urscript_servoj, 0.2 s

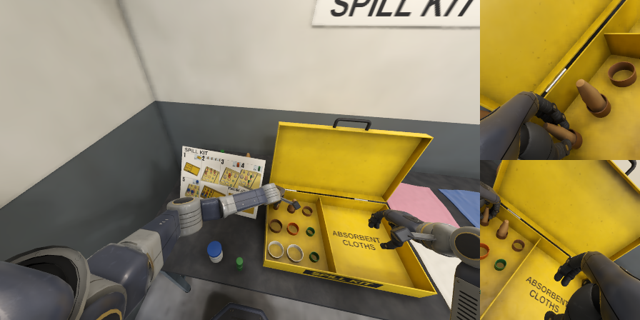R joints 89 34 -58 119 44 -94 -6, 398 -372 253, 0 0 -100, 100 0 0, 46, tips 14 16 124, 24 77 126, 7 77 126, -10 40 66, -22 39 60. L joints -4 53 -76 49 26 -45 47, 591 -90 55, 2 -2 -100, -94 34 -3, 11, tips 15 -33 124, 24 -60 126, 6 -58 125, -10 -43 56, -22 -41 51. Torso joints 706. Base. Head 10 42. Camera 116 13 754, 73 13 -67, 18 -98 0
servoj([1.5524, 0.5923, -1.0115, 2.0715, 0.7671, -1.6451, -0.1047]) # right
rq_move(134) # right
set_thumb([0.014, 0.016, 0.124]) # right
set_index([0.024, 0.077, 0.126]) # right
set_middle([0.007, 0.077, 0.126]) # right
set_ring([-0.010, 0.040, 0.066]) # right
set_little([-0.022, 0.039, 0.060]) # right
servoj([-0.0687, 0.9316, -1.3278, 0.8496, 0.4526, -0.7805, 0.8288]) # left
rq_move(226) # left
set_thumb([0.015, -0.033, 0.124]) # left
set_index([0.024, -0.060, 0.126]) # left
set_middle([0.006, -0.058, 0.125]) # left
set_ring([-0.010, -0.043, 0.056]) # left
set_little([-0.022, -0.041, 0.051]) # left
set_torso([0.706])
set_base([0.000, 0.000, 0.0000])
set_head([0.1762, 0.7347])

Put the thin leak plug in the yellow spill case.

set_thumb([0.014, 0.017, 0.124]) # right
servoj([-0.0711, 0.9260, -1.3272, 0.8396, 0.4485, -0.7697, 0.8294]) # left
rq_move(255) # left
set_thumb([0.015, -0.045, 0.120]) # left
set_index([0.022, -0.051, 0.123]) # left
set_middle([0.006, -0.054, 0.123]) # left
set_little([-0.021, -0.042, 0.051]) # left
set_base([0.000, 0.000, 0.0002])
